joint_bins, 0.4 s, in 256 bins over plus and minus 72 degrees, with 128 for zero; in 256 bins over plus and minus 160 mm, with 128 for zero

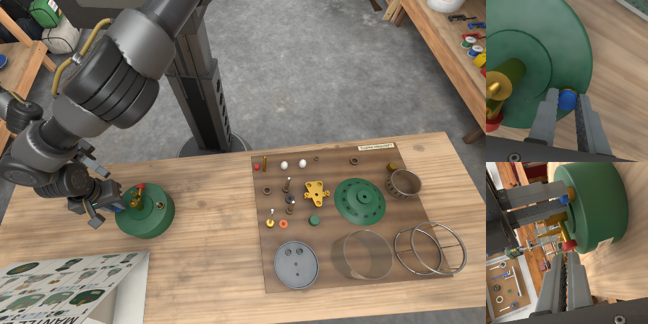R joints 40 47 -88 106 3 3 -45, 451 -83 121, 35 89 -31, -11 -28 -95, 4. L joints 85 -11 -121 62 -61 9 17, 538 -21 93, -1 0 -100, 50 -87 0, 19. Torso joints 929. Base. Camera 651 413 735, -43 -13 -89, -17 98 -6

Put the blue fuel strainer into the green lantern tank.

128 128 128 128 128 128 128 16 128 128 128 129 128 127 128 75 128 128 128 128
